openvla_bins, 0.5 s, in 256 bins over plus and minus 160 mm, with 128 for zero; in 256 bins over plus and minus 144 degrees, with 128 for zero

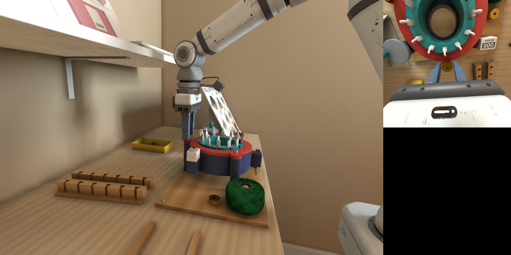R -11 20 607, -3 98 21, -28 20 -94, 31. Base. Camera 1060, 3 -98 -22

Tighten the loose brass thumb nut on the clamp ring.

128 128 128 130 72 116 73 128 128 128
